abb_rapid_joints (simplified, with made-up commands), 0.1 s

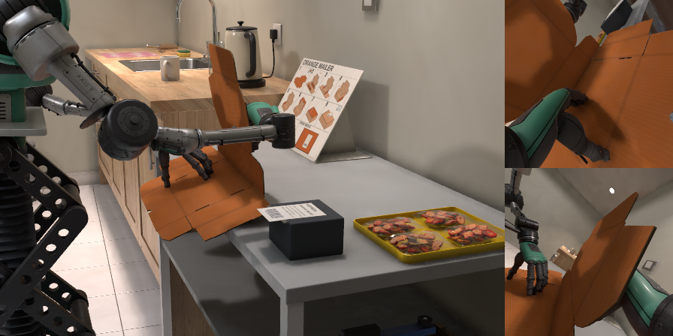R joints 38 22 -24 62 117 -77 -92, 528 -68 925, 6 75 -66, 2 66 75, 60, tips 15 9 124, 21 84 125, 4 84 125, -12 85 122, -27 87 109. L joints 2 40 -40 116 6 -34 15, 407 78 784, 35 -5 -94, -70 65 -30, 96, tips 20 13 122, 21 -105 124, 5 -105 126, -13 -107 122, -28 -104 102. Torso joints 299. Base. Camera 35 -1487 1249, 32 91 -26, 94 -33 0
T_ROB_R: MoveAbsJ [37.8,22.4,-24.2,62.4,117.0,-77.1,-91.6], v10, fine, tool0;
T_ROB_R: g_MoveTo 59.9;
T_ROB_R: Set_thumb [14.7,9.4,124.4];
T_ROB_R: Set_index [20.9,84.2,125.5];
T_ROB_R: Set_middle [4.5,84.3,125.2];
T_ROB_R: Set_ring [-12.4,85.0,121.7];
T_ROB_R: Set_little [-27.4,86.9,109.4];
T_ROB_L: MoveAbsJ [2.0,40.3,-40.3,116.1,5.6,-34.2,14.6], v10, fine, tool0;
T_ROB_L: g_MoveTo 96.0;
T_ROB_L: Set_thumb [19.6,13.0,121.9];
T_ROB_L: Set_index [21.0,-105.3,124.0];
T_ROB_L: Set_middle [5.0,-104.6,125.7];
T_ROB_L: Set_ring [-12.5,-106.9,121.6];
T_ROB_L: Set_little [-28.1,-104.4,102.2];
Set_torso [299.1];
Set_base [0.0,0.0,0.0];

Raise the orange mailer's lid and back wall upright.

T_ROB_R: MoveAbsJ [37.7,22.0,-24.8,61.9,116.0,-77.0,-94.0], v80, fine, tool0;
T_ROB_R: g_MoveTo 59.8;
T_ROB_R: Set_thumb [15.3,9.7,124.4];
T_ROB_R: Set_index [20.9,83.9,125.5];
T_ROB_R: Set_middle [4.4,84.1,125.2];
T_ROB_R: Set_ring [-12.4,85.1,121.7];
T_ROB_R: Set_little [-27.1,86.6,109.5];
T_ROB_L: MoveAbsJ [10.8,41.7,-44.4,113.0,20.2,-41.8,12.5], v400, fine, tool0;
T_ROB_L: g_MoveTo 87.7;
T_ROB_L: Set_thumb [20.6,8.0,122.9];
T_ROB_L: Set_index [21.1,-105.7,124.2];
T_ROB_L: Set_middle [4.1,-99.3,128.4];
Set_torso [297.9];
